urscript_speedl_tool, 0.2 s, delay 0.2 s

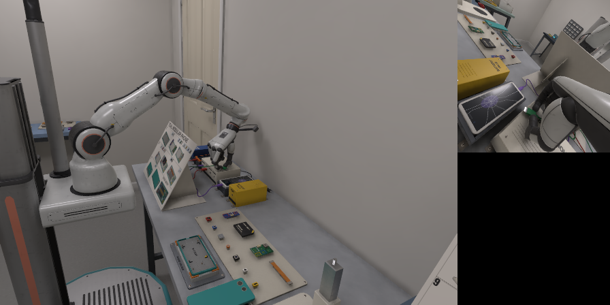R -12 516 1208, -2 100 -3, -68 -4 -74, 0, tips 25 51 154, 26 83 156, 9 62 91, -14 58 82, -30 58 74. Base. Camera 590, 1 33 94, 100 -4 0

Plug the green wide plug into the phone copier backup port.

speedl(in_tool([-0.001, 0.000, -0.045, 0.00, 0.00, 0.00]), a=5)
rq_move(255)
set_thumb([0.000, 0.000, 0.000])
set_index([0.000, 0.000, 0.000])
set_middle([0.000, 0.007, -0.003])
set_ring([0.000, 0.000, 0.000])
set_little([0.000, 0.000, 0.000])
set_base([0.000, 0.000, 0.00])
